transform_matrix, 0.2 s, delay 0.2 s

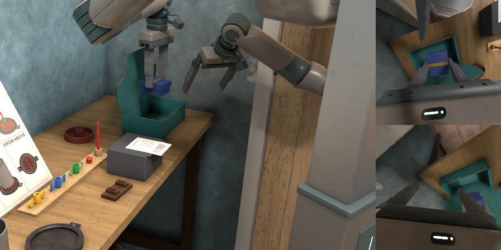R 505 -134 150, 55 -12 -83, 21 98 0, 128. L 595 -4 162, 0 -2 -100, -35 93 -1, 63. Base. Camera -508 824 575, 69 -61 -37, -64 -76 6
right matrix: -0.807 0.215 0.551 0.505 0.176 0.977 -0.123 -0.134 -0.564 -0.002 -0.826 0.150; gripper: 0.128
left matrix: -0.935 -0.355 -0.003 0.595 -0.355 0.935 -0.016 -0.004 0.009 -0.014 -1.000 0.162; gripper: 0.063
base: 0.000 0.000 0.000

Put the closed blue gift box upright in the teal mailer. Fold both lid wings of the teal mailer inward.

right matrix: -0.807 0.214 0.551 0.505 0.176 0.977 -0.123 -0.134 -0.565 -0.002 -0.825 0.150
left matrix: -0.860 -0.511 0.008 0.612 -0.511 0.860 -0.017 -0.016 0.002 -0.019 -1.000 0.119; gripper: 0.057
